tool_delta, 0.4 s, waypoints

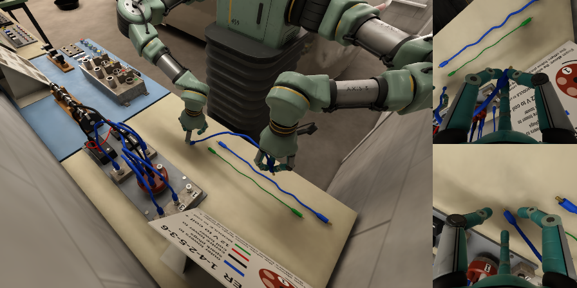R -92 643 533, -14 98 13, 74 19 -65, 51, tips 0 -34 147, 29 17 147, -29 17 147. L 166 491 295, 7 100 -6, 73 -9 -68, 11, tips 0 13 145, 11 -6 146, -13 -8 145. Base. Camera 1535, 1 80 60, 100 -2 0

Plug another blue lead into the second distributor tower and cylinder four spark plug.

R492511523499497494488t500506498i493496498m507496498 L500501501500500500489t500485492i479510487m521510487 B500500500
